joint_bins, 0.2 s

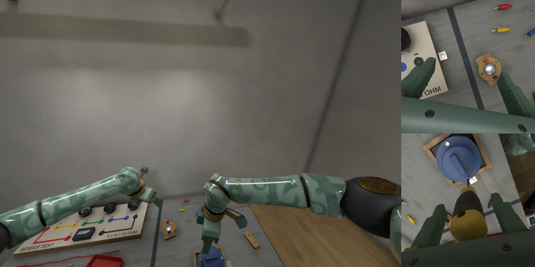R joints 97 5 -109 85 -104 74 -36, 434 58 201, -1 16 -99, -100 -8 0, 63. L joints 58 57 -63 95 80 -77 -130, 551 341 179, 43 -5 -90, -16 -99 -2, 88. Torso joints 410. Base. Camera 135 18 688, 92 18 -35, 20 -98 0

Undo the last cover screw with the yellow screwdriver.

128 132 129 131 128 126 128 147 128 128 128 128 128 128 128 204 128 128 128 128
